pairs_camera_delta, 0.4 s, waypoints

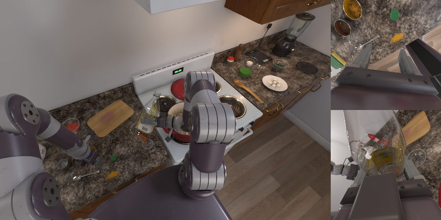R -98 52 789, -93 -7 37, 38 -7 92, 76. L -350 255 721, -1 60 80, 95 25 -18, 68. Camera 1803, 0 -60 -80

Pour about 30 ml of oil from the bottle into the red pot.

R: position x=-86 y=-32 z=+40 rotation rx=+14.4 ry=+7.6 rz=-5.3 grip=-3 | L: position x=+0 y=+0 z=+0
